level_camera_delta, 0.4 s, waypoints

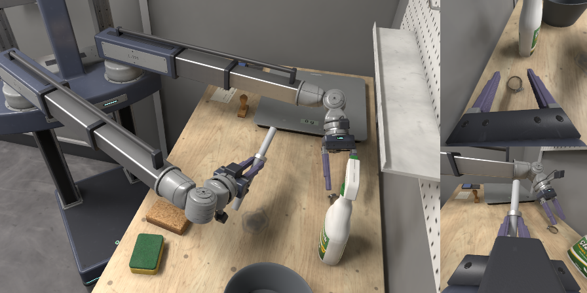R 87 669 692, 55 26 79, 82 -1 -57, 18. L 325 749 687, 1 59 -81, -100 0 -2, 61. Camera 816, 0 66 75, 100 1 0

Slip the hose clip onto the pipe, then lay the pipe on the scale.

R500500500500500500482 L500550496534500501500
